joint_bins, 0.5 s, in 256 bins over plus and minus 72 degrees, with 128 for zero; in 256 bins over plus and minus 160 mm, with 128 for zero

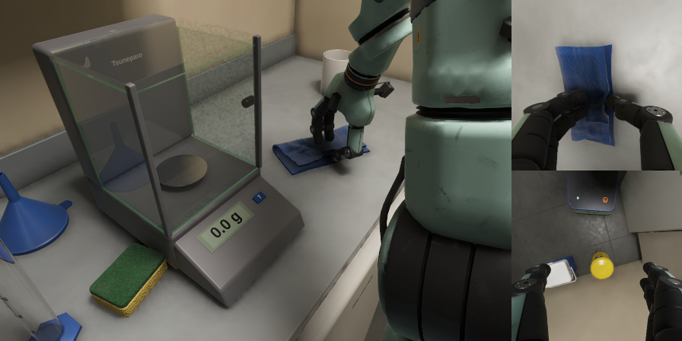R joints -32 44 4 79 -44 84 -69, 571 75 177, 0 0 -100, 0 100 0, 152, tips 0 -92 177, 15 90 178, -15 90 178. L joints 18 8 -35 128 -57 23 70, 304 634 35, 4 31 -95, -12 -94 -31, 32, tips 0 28 176, 15 -27 178, -15 -26 178. Torso joints 527. Camera -151 184 444, 40 68 -61, 86 -51 -2

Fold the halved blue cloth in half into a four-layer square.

128 128 128 128 128 128 128 255 128 128 128 128 128 128 128 128 128 129 126 129 126 135 133 127 51 128 128 128 128 129 128 128 128 128 128
